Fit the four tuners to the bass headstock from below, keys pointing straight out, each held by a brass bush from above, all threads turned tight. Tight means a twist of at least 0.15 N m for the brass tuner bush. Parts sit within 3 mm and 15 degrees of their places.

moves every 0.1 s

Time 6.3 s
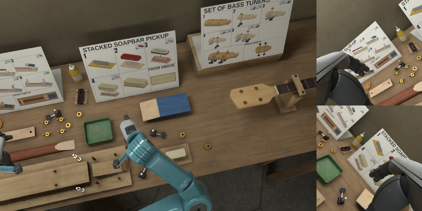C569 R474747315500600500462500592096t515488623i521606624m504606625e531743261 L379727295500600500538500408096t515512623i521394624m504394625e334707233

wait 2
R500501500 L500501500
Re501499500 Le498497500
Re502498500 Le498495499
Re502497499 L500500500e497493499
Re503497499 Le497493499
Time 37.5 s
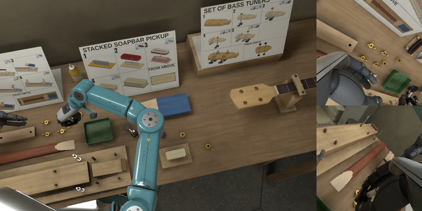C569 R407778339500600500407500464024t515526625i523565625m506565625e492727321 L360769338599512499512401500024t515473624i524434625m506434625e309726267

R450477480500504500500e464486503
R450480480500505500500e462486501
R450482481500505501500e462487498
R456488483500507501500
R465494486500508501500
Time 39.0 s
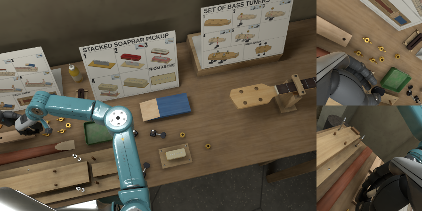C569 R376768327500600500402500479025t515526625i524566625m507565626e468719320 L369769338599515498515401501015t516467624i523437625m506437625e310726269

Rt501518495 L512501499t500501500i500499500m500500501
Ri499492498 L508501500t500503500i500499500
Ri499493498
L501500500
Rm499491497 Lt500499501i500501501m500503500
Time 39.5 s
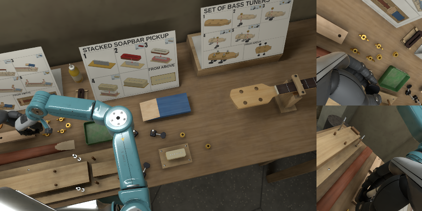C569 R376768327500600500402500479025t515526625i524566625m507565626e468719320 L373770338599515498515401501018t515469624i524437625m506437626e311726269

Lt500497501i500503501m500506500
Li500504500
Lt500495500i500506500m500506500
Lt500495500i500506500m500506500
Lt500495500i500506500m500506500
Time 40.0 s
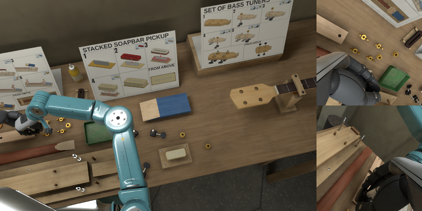C569 R376768327500600500402500479025t515526625i524566625m506565626e468719320 L373770338599515498515401501006t516465625i524442626m506444626e311726269

Lt500495500i500507500m500501499
Lt500499500i500503500m500503499
Lt500493497i499503498m500505497
Lt501488495i498505496m499508496
Rt501513497i500494498m500493497 Lt501484493i498507496m499509495
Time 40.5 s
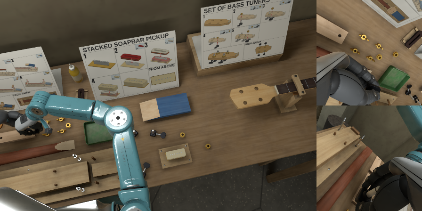C569 R376768327500600500402500479025t515526625i524566625m506565626e468719320 L373770338599515498515401501001t515462624i524446625m507446626e311726269

Rt500504499i500498499m500497499 Lt501485494
Rt500499500i500501500m500501500
Rt500499500i499502500
Rt500499500i500502500m500502500
Rt500498500i500503500m500502500
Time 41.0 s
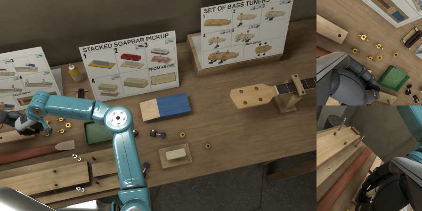C569 R376768327500600500402500479029t515523625i523567625m506567626e468719320 L373770338599515498515401501000t515461624i523446625m506446625e311726269

Rt500495500i500506501m500507500
Ri500505500
Rt500498499m500504499
hold
R500499500t500501500
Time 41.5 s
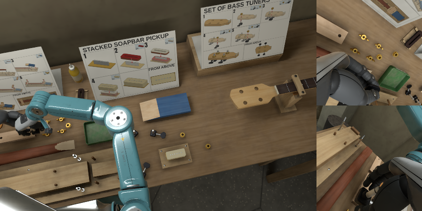C569 R376768327500600500402500479038t515520624i524573625m507573625e468719320 L373770338599515498515401501000t515461624i523446625m506446625e311726269

R500496500
R500490500
R500479500
R500469500
R500465500
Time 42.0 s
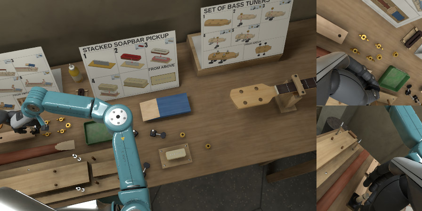C569 R376758327500600500402500479038t515520625i524573625m507573625e468715320 L373770338599515498515401501000t515461624i523446625m506446625e311726269

R500467500e498481499
R500476500e499484499 Le500496501
R500485500
R500493500
hold
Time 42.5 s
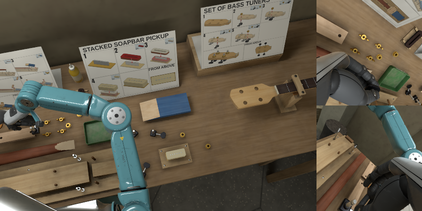C569 R376748327500600500402500479038t515520625i524573625m506573625e467709319 L373770338599515498515401501000t515461624i523446625m506446625e311725269

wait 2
Rt500497501i499505502m500496498
Rt500487501i497516502m499483488
Rt500476500i495523501m499471468
Rt501472498i495526497m499476458
Rt500479497i494518496m501488463
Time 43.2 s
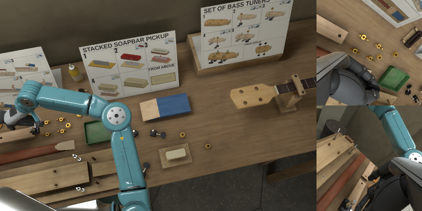C569 R376748327500600500402500479062t515495625i519600626m505544588e467709319 L373770338599515498515401501000t515461624i523446625m506446625e311725269

hold
hold
Rm500500497
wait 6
Lt502486495i499506498m499510495
hold
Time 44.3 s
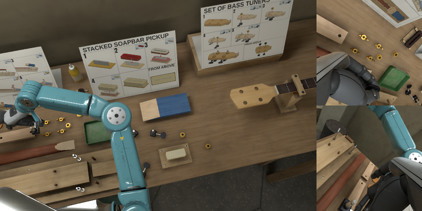C569 R376748327500600500402500479072t515488623i515606624m506544574e467709319 L373770338599515498515401501000t515461624i523446625m506446625e311725269

hold
hold
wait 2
R505509505500502500500t500504501i500496501 L486498500
R510520511500505500500t500512502i500487502 L472495499500499500500
R514534516500508500500t501515500i500482497 L460491492500497500500
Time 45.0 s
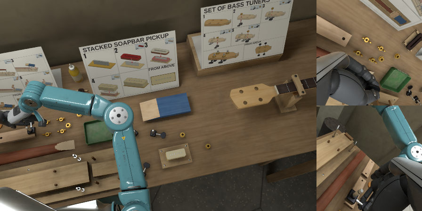C569 R378752329500600500402500482065t515492624i515601625m506544574e470711320 L367769338599515498515401501000t515461624i524446625m507446625e309725268

R515544518500509500500t500515496i500485495 L454487483500495500500
R516549519500509500500t500512490i500488487e518522502 L451484476500492499500
R517550519501509500500t501512484i501489486e516521501 L452483473500491499500
R517550519501509500500t501509487i501490489e514523500 L453483472500491499500
R517549519500509500500t501511491i501491494e512524499 L454483472500491500500
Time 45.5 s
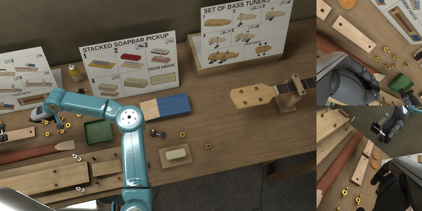C569 R386777339500600500400500498031t516514610i516577609m506544574e478723321 L342761327598514512514401503000t515461624i524446625m507446625e297721248

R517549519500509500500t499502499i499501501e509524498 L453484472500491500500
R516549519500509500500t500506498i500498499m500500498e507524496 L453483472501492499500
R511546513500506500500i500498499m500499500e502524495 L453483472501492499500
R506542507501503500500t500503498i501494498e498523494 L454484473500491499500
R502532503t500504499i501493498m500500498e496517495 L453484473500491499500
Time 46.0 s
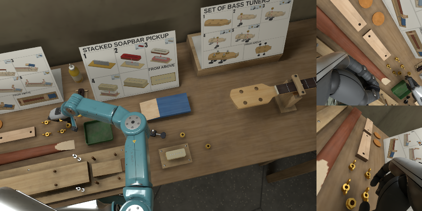C569 R393802347500600500401500511021t516522606i517572607m506543574e480736319 L317752312595513529513401504000t515461624i524446625m507446625e292718228

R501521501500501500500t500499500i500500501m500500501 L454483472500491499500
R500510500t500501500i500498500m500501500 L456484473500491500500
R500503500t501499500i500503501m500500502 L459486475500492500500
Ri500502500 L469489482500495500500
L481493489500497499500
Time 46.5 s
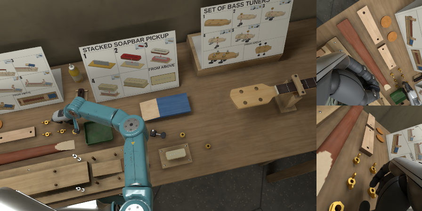C569 R393808348500600500401500512020t517522606i517570608m506544574e479739318 L295744299590512543511401505000t515461624i524446625m507446625e292716216

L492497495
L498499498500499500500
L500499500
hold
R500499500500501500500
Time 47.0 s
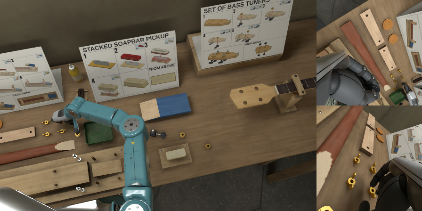C569 R393808348500600500401500512020t517522606i517572608m506543574e479739318 L293743298589512544511401505000t515461624i524446625m507446625e292716216

R500493500500509500500t500502500i500497499m500500499
R502488499500517500500t500501500i500499500m501500500 L500500500
R507491494500524500500t500502500i500497499m500500499e517493502
R511497490500528500500t500500501i500501500m500500501e521511497
R514500488500531500500e520519494
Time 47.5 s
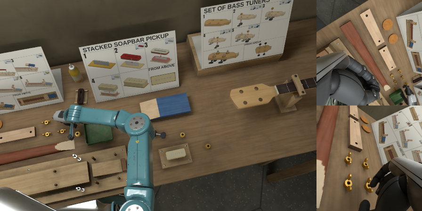C569 R396805345501600500410501543018t517524606i517569607m506543574e485737319 L293743298589512544511401505000t515461624i524446625m507446625e292716216

R517500487500535500500i500501501
R519499486500538500500
R519500485501539500500t500500499
R516503488501537500500
R509509492500532500500e486516494
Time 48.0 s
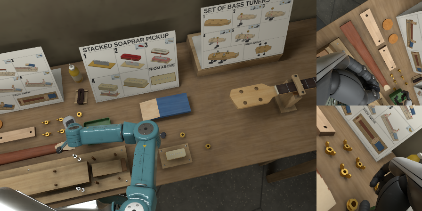C569 R405805338499600500455499589019t517523606i517570608m506543575e490747315 L293743298589512544511401505000t515461624i524446625m507446625e292716216

R503511497500523499500e484511496
R500507499500512499500
hold
hold
hold
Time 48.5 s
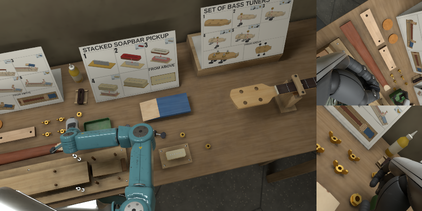C569 R406808337500600500476500597019t517523606i517570608m506543575e485750314 L293743298589512544511401505000t515461624i524446625m507446625e292716216

R500505500t500501501i500499500
R499510500500499500500
R500515499t500501500
R500518499
R500517499 Lt503486495
